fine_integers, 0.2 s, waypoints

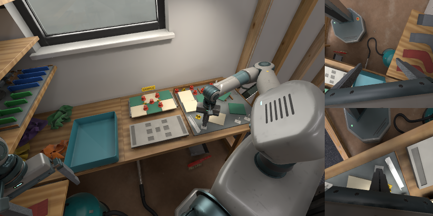R 403 -285 42, 0 0 -100, 86 51 0, 1. L 435 479 315, 0 0 -100, 0 100 0, 128. Base. Camera 88 289 817, 56 -43 -70, -65 -75 -6
40339,-28489,4184,15489,27303,14,131,43479,47887,31507,-40,-31391,-7,12800,0,0,0

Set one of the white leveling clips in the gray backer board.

40347,-28527,6912,15479,27292,43,33,43481,47888,31510,-39,-31391,2,12800,-2,2,0
